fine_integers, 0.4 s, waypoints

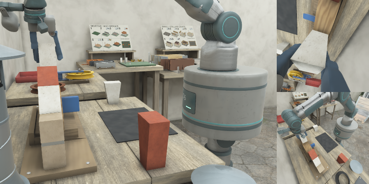R 746 58 258, 6 -32 -95, 99 17 1, 59. Base. Camera 558 984 346, -17 -96 -23, -98 18 0
74566,5784,25826,18556,21897,-3023,5903,0,0,0

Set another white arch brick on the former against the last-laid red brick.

74727,5138,24442,18694,21910,-3155,4613,-3,-1,0
